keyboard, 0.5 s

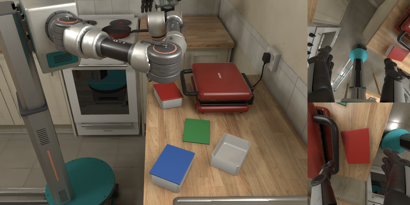R 37 568 1046, 13 99 2, -97 13 -23, 120, tips 0 -70 145, 23 68 147, 0 68 147, -23 68 147. L -10 399 1381, 0 100 0, 47 0 -88, 126, tips 0 76 145, 23 -74 147, 0 -74 147, -23 -74 147. Base. Camera 719, -1 57 82, 100 1 0

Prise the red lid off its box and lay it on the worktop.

R> a12 f35 w21 i1 q2 l1
